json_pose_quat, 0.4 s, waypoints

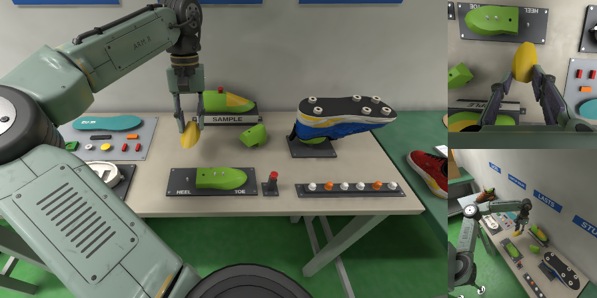R 627 233 99, -22 -7 -97, -35 94 1, 39. Base. Head 17 47. Camera 232 23 468, 65 20 -73, 29 -96 0
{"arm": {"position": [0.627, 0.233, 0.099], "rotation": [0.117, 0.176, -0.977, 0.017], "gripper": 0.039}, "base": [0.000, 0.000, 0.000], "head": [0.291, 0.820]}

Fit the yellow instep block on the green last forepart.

{"arm": {"position": [0.598, 0.207, 0.113], "rotation": [0.111, 0.388, -0.914, 0.044], "gripper": 0.030}, "head": [0.289, 0.819]}
